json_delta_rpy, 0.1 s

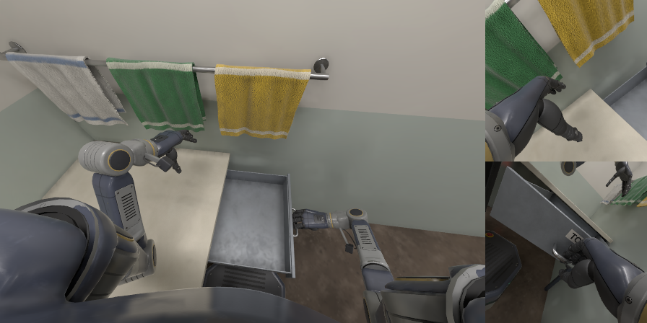R 325 -204 686, -1 42 -91, -3 91 42, 11, tips 16 36 123, 24 64 125, 4 60 125, -12 62 121, -27 68 109. L 410 251 1022, 23 -13 -96, -96 16 -25, 96, tips 15 12 123, 21 -105 124, 4 -106 125, -13 -107 122, -28 -104 102. Base. Head 9 54. Camera 104 11 1455, 58 9 -81, 15 -99 0

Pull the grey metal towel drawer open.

{"right": {"position": {"x": 0.5, "y": -1.0, "z": -0.2}, "grip": 0.25, "thumb": {"thumb_x": 0.1, "thumb_y": -2.0, "thumb_z": 0.2}, "index": {"index_x": -0.6, "index_y": 0.9, "index_z": 0.1}, "middle": {"middle_x": 0.0, "middle_y": 1.4, "middle_z": 0.3}, "ring": {"ring_x": -0.1, "ring_y": 1.5, "ring_z": 0.4}}}
